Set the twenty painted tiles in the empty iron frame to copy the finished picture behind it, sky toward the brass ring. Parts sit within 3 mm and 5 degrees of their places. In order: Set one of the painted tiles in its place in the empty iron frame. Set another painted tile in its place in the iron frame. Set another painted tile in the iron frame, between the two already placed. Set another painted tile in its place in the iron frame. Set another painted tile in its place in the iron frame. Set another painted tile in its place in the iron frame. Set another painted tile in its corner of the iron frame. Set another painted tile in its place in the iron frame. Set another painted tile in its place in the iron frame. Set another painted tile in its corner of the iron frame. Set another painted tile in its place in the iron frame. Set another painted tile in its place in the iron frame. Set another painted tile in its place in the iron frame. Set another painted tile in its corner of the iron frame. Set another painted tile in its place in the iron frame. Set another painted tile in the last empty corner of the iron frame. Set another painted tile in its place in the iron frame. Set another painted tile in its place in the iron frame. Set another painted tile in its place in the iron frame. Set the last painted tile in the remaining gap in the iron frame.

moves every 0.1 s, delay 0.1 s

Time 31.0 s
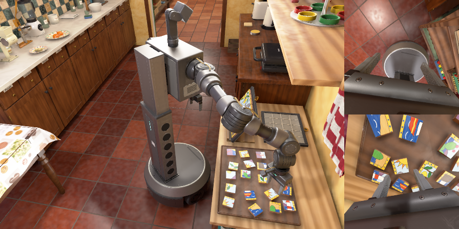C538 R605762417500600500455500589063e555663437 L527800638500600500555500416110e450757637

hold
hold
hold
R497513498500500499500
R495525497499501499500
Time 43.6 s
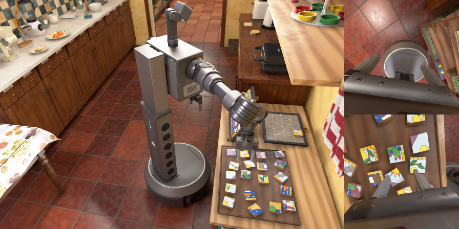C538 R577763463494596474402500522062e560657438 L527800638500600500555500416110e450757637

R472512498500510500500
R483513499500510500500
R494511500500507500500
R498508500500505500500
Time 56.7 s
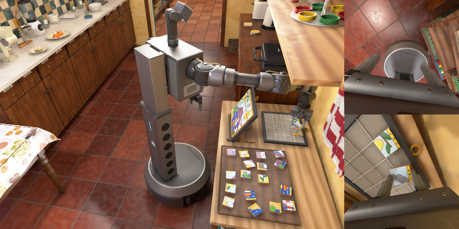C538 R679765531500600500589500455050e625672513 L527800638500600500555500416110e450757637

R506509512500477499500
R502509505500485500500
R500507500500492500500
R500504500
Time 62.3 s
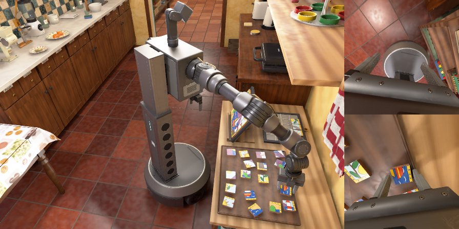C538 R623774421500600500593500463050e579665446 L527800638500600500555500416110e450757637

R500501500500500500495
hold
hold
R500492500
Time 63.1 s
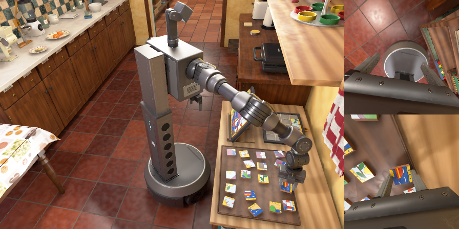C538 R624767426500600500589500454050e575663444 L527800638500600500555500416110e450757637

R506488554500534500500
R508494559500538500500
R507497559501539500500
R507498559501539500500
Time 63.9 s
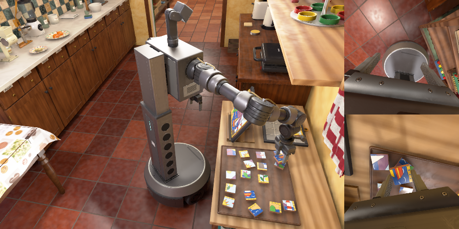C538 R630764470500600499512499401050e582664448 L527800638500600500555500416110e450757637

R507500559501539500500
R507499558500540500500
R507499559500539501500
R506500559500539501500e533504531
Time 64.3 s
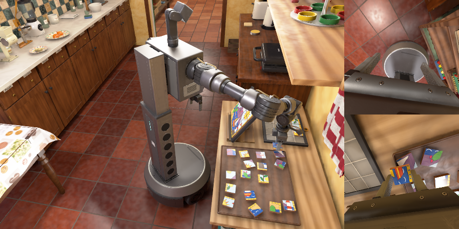C538 R633763492500600499462499408050e593667457 L527800638500600500555500416110e450757637

R507500559500539500500e534501534
R507500560500539500500e532503537
R507499560500539500500e530505538
R506500560501540500500e529506541
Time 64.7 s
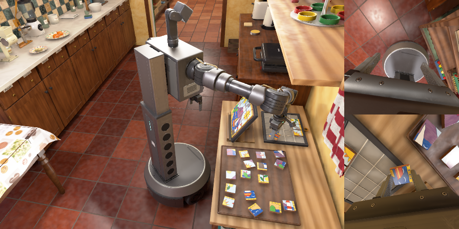C538 R636764515499600500422499438050e606668470 L527800638500600500555500416110e450757637

R507501558500540500500
R507503555500539500500
R506504550500538500500
R504506539500536500500
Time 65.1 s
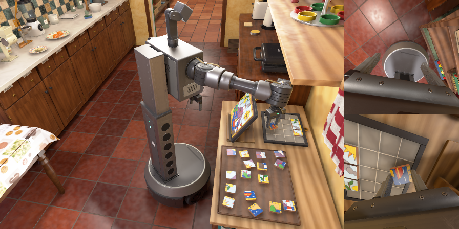C538 R640765536499600500401499484050e616671486 L527800638500600500555500416110e450757637

R503508527500532500500
R501509513500525500500
R500509505500517499500
R500506500501509499500
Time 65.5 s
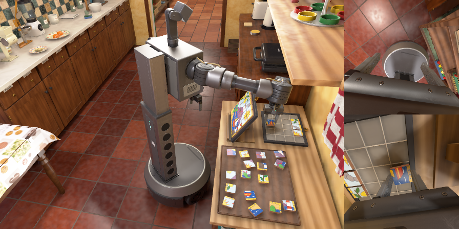C538 R641768543500600500402500519050e618674493 L527800638500600500555500416110e450757637

R500504500
hold
hold
hold
R500504500499501500500
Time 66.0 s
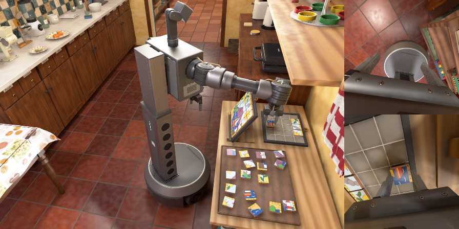C538 R641769543500600501402500522050e618675492 L527800638500600500555500416110e450757637

R500508501
R500510501
R500508500
R500505499
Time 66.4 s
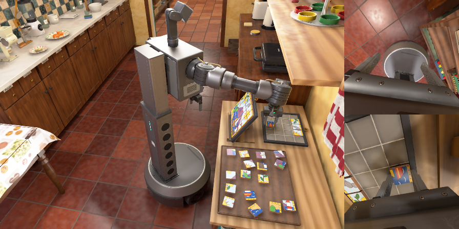C538 R641772543500600500403500523050e618676494 L527800638500600500555500416110e450757637

R500503500500500500511
R500501500
hold
hold
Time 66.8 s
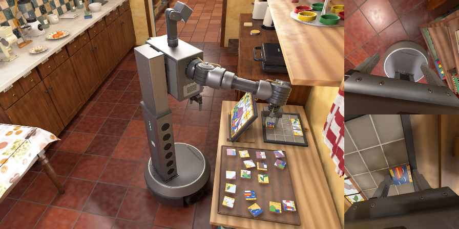C538 R641773543500600500403500523061e618677494 L527800638500600500555500416110e450757637

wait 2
R500491500e501492499
R499483497
R497476485
R493477469500500501503
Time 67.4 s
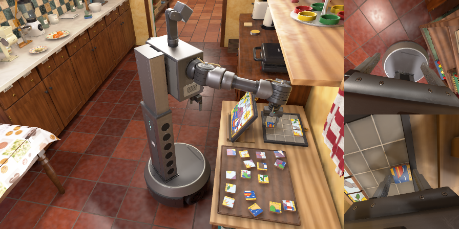C538 R640768541500600500403500523061e618673491 L527800638500600500555500416110e450757637

R490481450
R488488438
R485494432
R483497431
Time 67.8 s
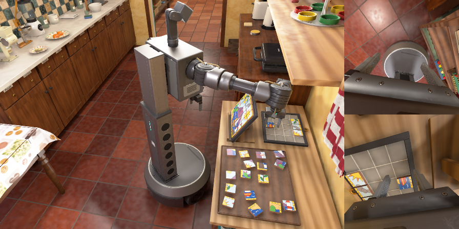C538 R636763523499600500403499523064e608669473 L527800638500600500555500416110e450757637

R479499433
R476500435500501500500
R468500439500508500500
R461500443500517500500
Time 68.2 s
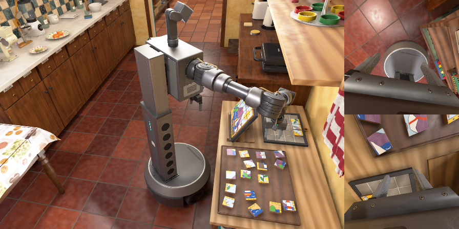C538 R628762498499600500403499524064e591666455 L527800638500600500555500416110e450757636

R450499453500527500500
R442499464499534500500e446490467 Le499500500
R434500479500539500500
R432501493500540500500
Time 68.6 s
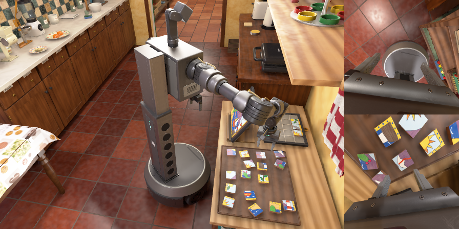C538 R605762481500600500422500562064e570662442 L527800638500600500555500416110e450757636

R430502503500540500500
R433503511500539500500e474495490
R443505515500539500500e485499495
R455507514501539501500e494501498
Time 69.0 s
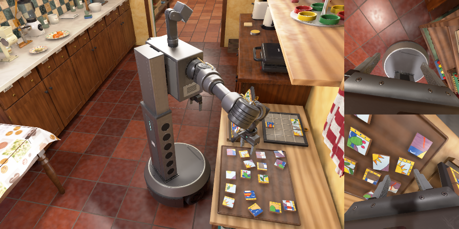C538 R582763484501600500457501590064e559660438 L527800638500600500555500416110e450757636

R471510510501536501500e503502500
R482511506500533501500e506504502
R492510503500525500500e506503502
R497507501500517500500
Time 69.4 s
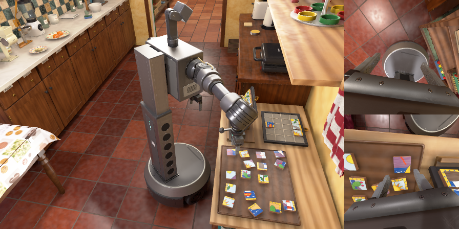C538 R571767488500600500502500600064e561661438 L527800638500600500555500416110e450757637

R500503500500508500500
R500501500500503500500
hold
R500500500
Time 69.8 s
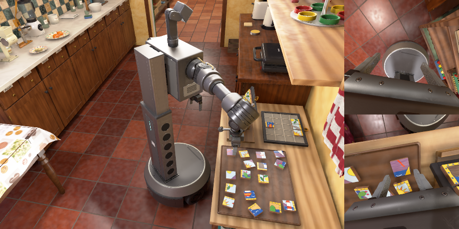C538 R571768488500600500513500599064e562661439 L527800638500600500555500416110e450757637

hold
R501503501
R501510501e512501504
R501514500500501500500e516500506
R500514500e514501506
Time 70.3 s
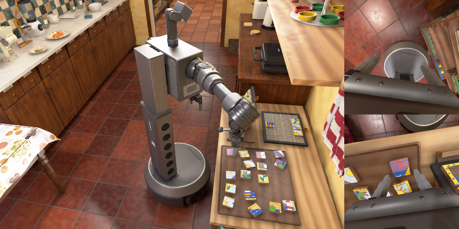C538 R571770488500600500513500599064e565661440 L527800638500600500555500416110e450757636

R500510500500500500483e511500506
R500506500e507500504
Re505498503
hold
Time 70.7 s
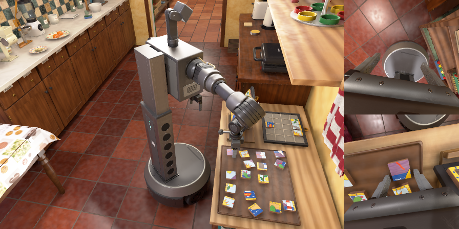C538 R571774488500600500513500599054e569661441 L527800638500600500555500416110e450757637

hold
R500500501500500500495
hold
hold
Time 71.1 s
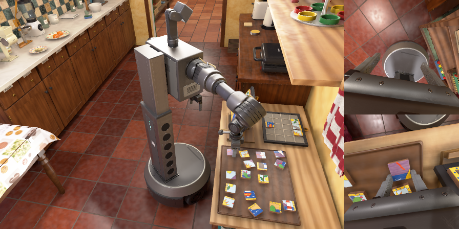C538 R572774488500600500513500599050e569661441 L527800638500600500555500416110e450757637

hold
R500491500
R502482499500499500500
R513476494500492500500
R526476489500484500500
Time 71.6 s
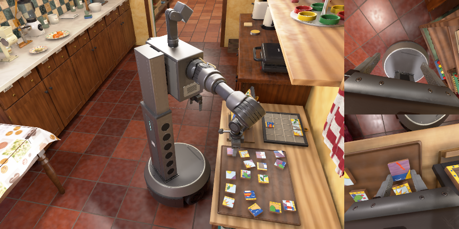C538 R573769487500600500510500599050e565658440 L527800638500600500555500416110e450757637

R540481485500473500500
R548488484500466500500
R552495487500461500500
R554497491500460500500
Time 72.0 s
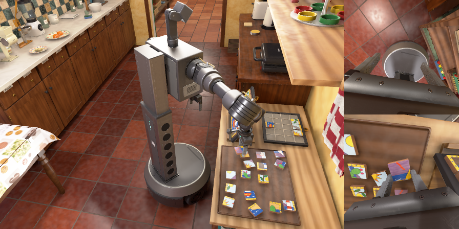C538 R587764482500600501476499597050e564656440 L527800638500600500555500416110e450757637

R554498498500460500500
R553499504500461500500
R552500513500460499500
R550500521500460499500
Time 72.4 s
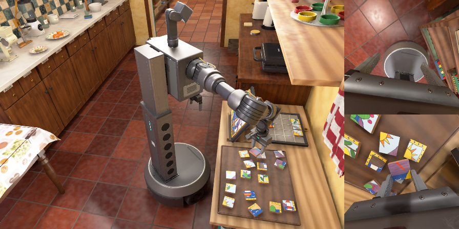C538 R607763481499600501431499572050e575660444 L527800638500600500555500416110e450757637

R545500530499460499500
R540500536499460499500
R535500541500460500500
R531499544500460500500
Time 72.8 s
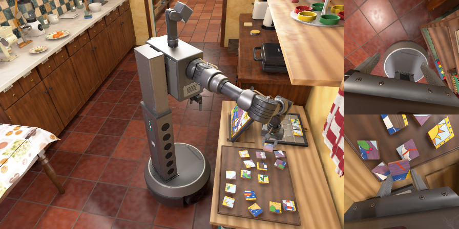C538 R624763492499600500404500528050e590666454 L527800638500600500555500416110e450757637

R527499547500460500500e536510534
R525500548500460499500
R523499549500460499500
R521500549500460500500
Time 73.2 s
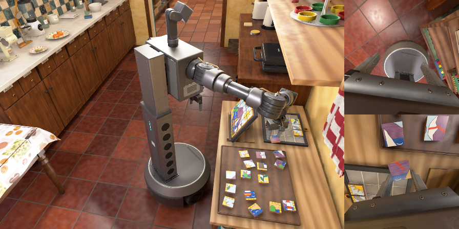C538 R636763511499600500405499469050e603670467 L527800638500600500555500416110e450757637

R521500550500461500500
R521502549500461500500
R522503549500460499500
R521504545500460499500
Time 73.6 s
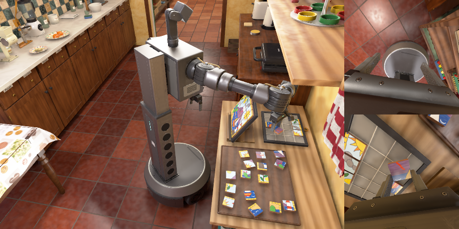C538 R644764528499600500428499430050e614673484 L527800638500600500555500416110e450757637

R517506535500463499500
R512508523500468500500e511500527
R507509511500475500500
R503508504500483500500
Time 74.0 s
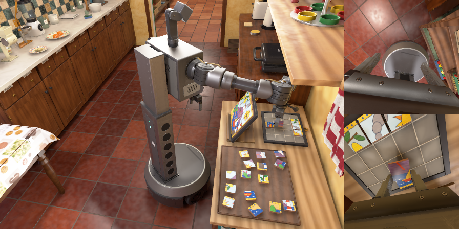C538 R650766540499600499467499405050e619674495 L527800638500600500555500416110e450757637

R500507500
R499504500500497499500
R500502500
hold
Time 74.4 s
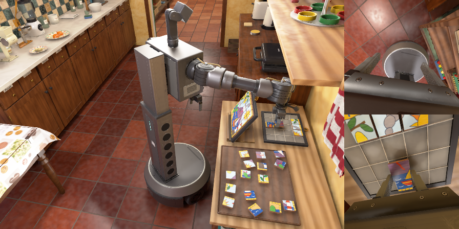C538 R650769540500600499478499402050e619675495 L527800638500600500555500416110e450757637

hold
hold
R500504501
R500508501501499500500
R500510501
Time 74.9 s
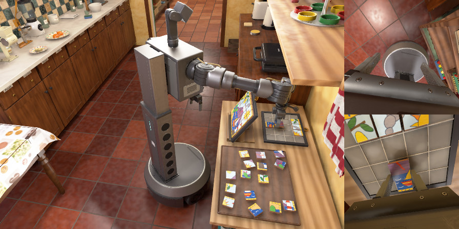C538 R651770540500600499478499402050e619676496 L527800638500600500555500416110e450757636

R500508501
R500505500
R500503500500500500511
R500501500
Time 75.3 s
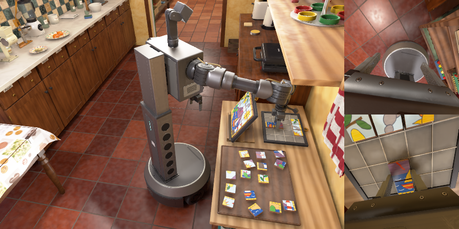C538 R651773541500600500479500402050e619677496 L527800638500600500555500416110e450757636

hold
hold
hold
hold
R500491500
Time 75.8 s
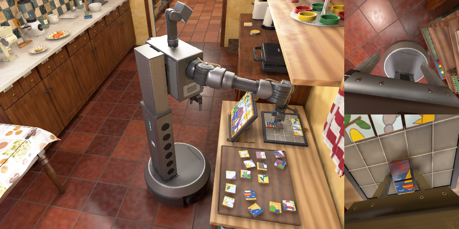C538 R651773541500600500479500402061e619677496 L527800638500600500555500416110e450757637

R499483497
R495476485
R489477469500500500496
R483482453
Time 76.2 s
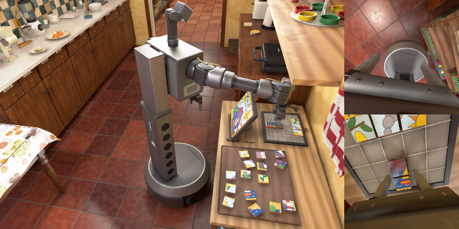C538 R649766536500600500479500402057e617673490 L527800638500600500555500416110e450757637

R479488443500501500500
R475494439
R473497439
R470499441
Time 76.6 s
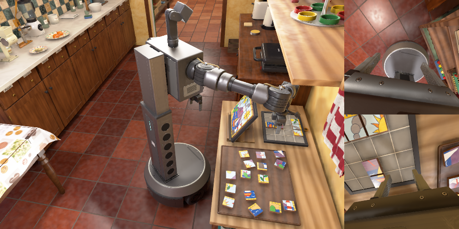C538 R638762511501600500478500402057e606670470 L527800638500600500555500416110e450757636

R468499441
R466499443
R464500444
R462500445
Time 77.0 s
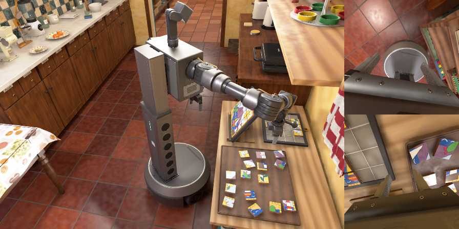C538 R627762492501600500478500402057e589666453 L527800638500600500555500416110e450757636

R460500447e451487465
R458499449500501500500e449488469
R456500451e447488473
R453500452e445485476
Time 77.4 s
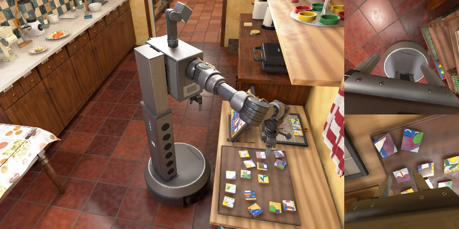C538 R610762473501600500478500403057e569661441 L527800638500600500555500416110e450757636

R452501453e445484480
R451501456e445486484
R451503458e447488488
R456505465e455491492
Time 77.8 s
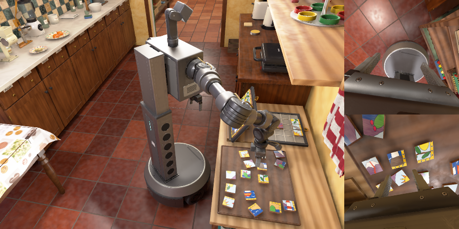C538 R589763454501600500477500403057e548655435 L527800638500600500555500416110e450757636

R463507472500501500500e464494495
R475510482
R484511489
R494509495
